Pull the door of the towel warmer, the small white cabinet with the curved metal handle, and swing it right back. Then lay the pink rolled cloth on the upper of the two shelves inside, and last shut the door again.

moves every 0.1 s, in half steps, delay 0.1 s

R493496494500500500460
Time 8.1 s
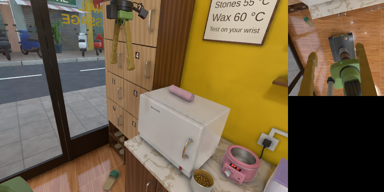C525 R481534378499600500566500425096e385470274

R487502486502500499460
R493520488503498495460
R535554517503498495460
R566580540503498497460
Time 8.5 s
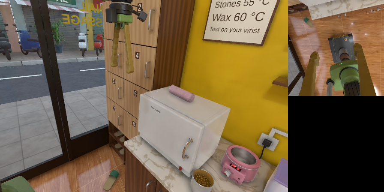C525 R481539377502600501566500425079e385470274

R584594544503496497463
R587600541505496495500
R585598532506496493500
R579596520506494491500
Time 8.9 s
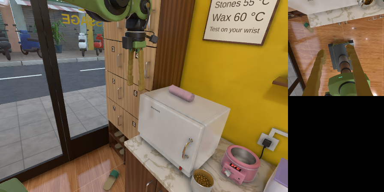C525 R498559384504600505568501427043e397467288

R571590504509494490500
R559582486509494488500
R544570466512494487500
R540568459512494487500
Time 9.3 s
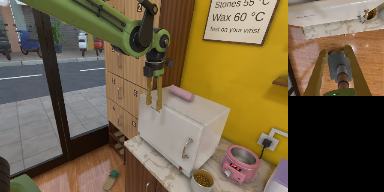C525 R513579385510599512572501430042e401467292

R569584474511492488500
R581592482509492488500
R583590476509492488500
R573584467511492488500
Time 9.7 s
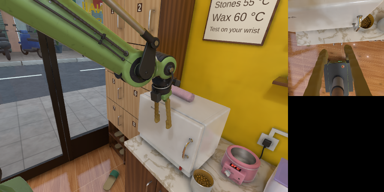C525 R526595380517597520575500434042e410467299

R560572451513492489500
R543560437514494487500
R545556452511494488500
R544548472506496493500
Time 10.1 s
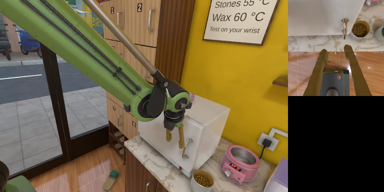C525 R541613370523592532579501439042e425469305

R527526482501498496500
R502502486
R492494490500500498500
hold
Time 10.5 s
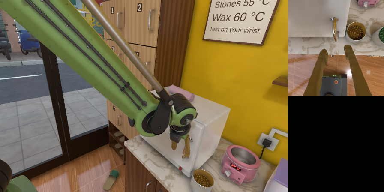C525 R544616368525591533580500440042e429469305

hold
R503506505
R518526519
R528542528
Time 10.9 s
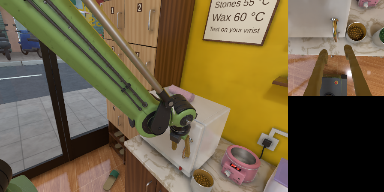C525 R545618369525591533580500440042e430470306

R527546530
R520544526
R514540518
R508526510
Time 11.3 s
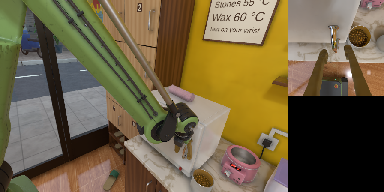C525 R551629375525591533580500440042e445474313

hold
hold
R497496497500500500460
R499498498500500500460
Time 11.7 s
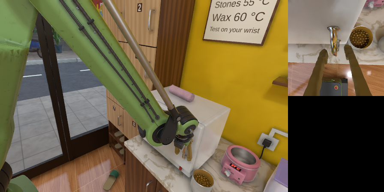C525 R552630376525591533580500440042e446475314

R499498498500500500460
hold
R499496498500500500464
hold
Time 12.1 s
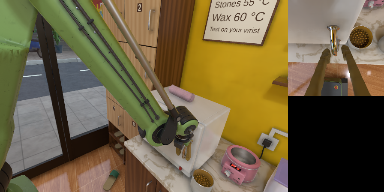C525 R551631376525591533580500440024e446475314

hold
hold
hold
hold
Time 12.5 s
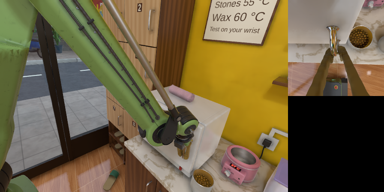C525 R552631376524591533580500440010e446475314

hold
R487498493500504500500
R470498482500510500500
R444496467500520500500
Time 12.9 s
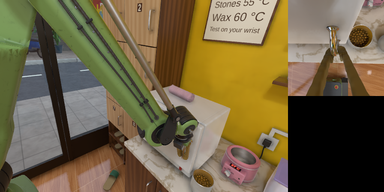C525 R550631375525591532579500438009e446475314

R423496455500530500500
R409496452500536500500
R404496457502538500500
R404496463502538500500
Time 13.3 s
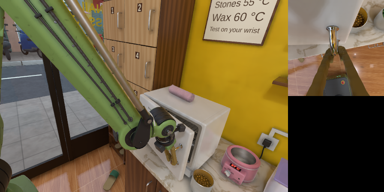C525 R535631366532591525563499422009e434471310

R405496467502538500500
R409496475502538500500
R408496478501540502500
R409494483501540502500
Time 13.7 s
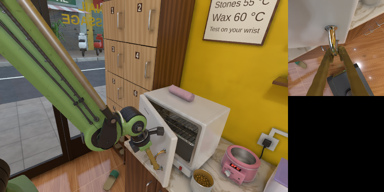C525 R516631360538591515539499408009e420468305

R410494487502538500500
R409494491502538500500
R408494495502540500500
R407494501502540500500
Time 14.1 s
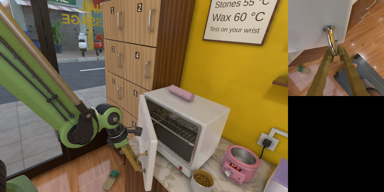C525 R495631357542591502508499400009e408467298

R406496505503540503500
R407496509503538503500
R408496513503538503500
R411496516501540502500
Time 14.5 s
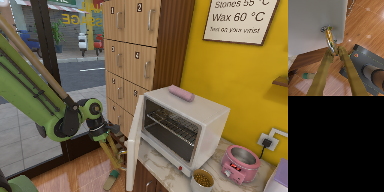C525 R479631359541591493483499401009e405467296

R414496519501540502500
R415496524501540502500
R414496528503540503500
R413496533503540503500
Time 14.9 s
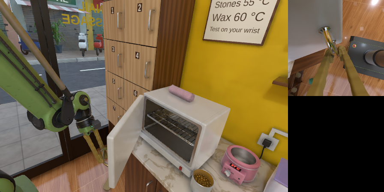C525 R461631364538591481457500410009e406467299

R409498539501540502500
R405498548501538502500
R403498556501532502500
R403498564501524502500
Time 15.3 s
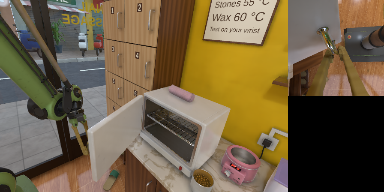C525 R443630373532591473434501425009e407467308

R405498571501516502500
R413498575501510502500
R416498579501502504500
R422498585501496502500
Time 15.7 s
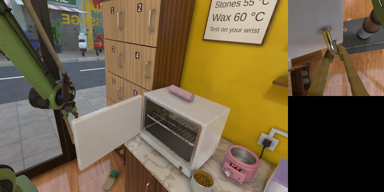C525 R423630391529591469426500432010e404470324

R427500591501490502500
R435500593501486502500
R442500590501482502500
R452500583501482502500
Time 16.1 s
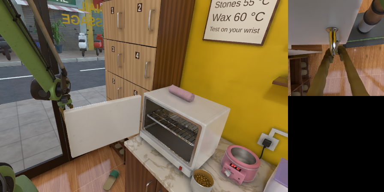C525 R412630408530591472431500427010e400473334

R461500571500482502500
R469500556500482502500
R476500543502486500500
R482500528502490500500
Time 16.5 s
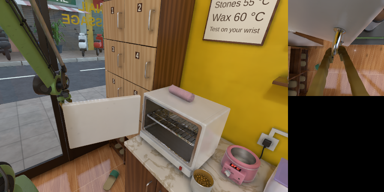C525 R406630422533591475441499420010e397476343

hold
hold
hold
R492500498502498500523
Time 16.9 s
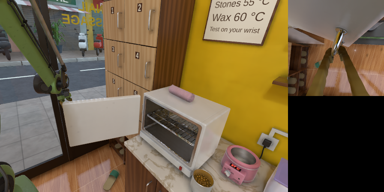C525 R405630425533591476443499418010e396477344

hold
hold
R496498499
hold
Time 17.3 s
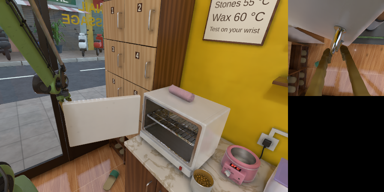C525 R404630425533591477443500418026e396477344

hold
hold
R493484504500498498500
R482462514500492498500
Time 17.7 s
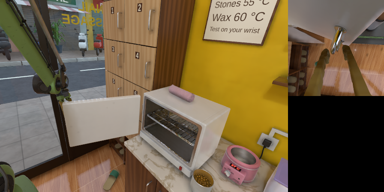C525 R404629425534591477444500417033e396477343

R471436525500486500500
R464416534500482500540
R476408543500478498540
R503414552499474496540
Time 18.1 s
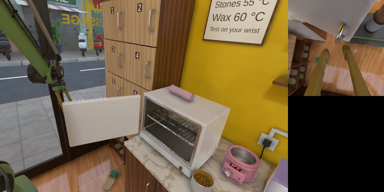C525 R399613432537591481455500411038e395473335

R539428558497470495540
R569444559498466493539
R587454554499462489500
R593458547499462487500
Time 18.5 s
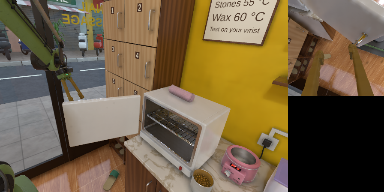C525 R409602443543590487473499404068e397473333

R594460543501462488500
R596460537501460488500
R595464533501460488500
R592466528501460488500
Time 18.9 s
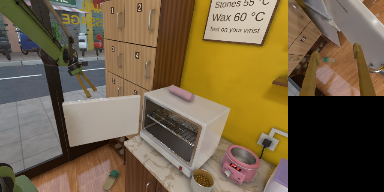C525 R429594452551586500501499400085e401471329

R593468524503460488500
R593470518505460489500
R592472513505460489500
R590474511505462489500
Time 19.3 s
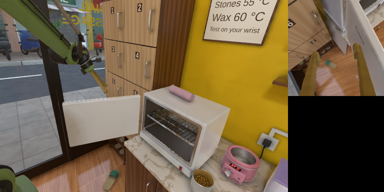C525 R450587457554583518532500405085e406469320

R589474508505462489500
R590476505507460489500
R588476502507460489500
R587478498507462489500
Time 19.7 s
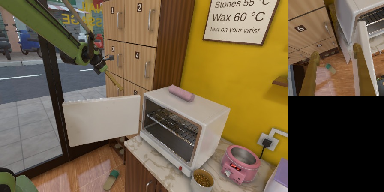C525 R467583459551579533554500416084e407468314

R588480496509462490500
R588480494509462490500
R587480491508462492500
R585482491508462492500
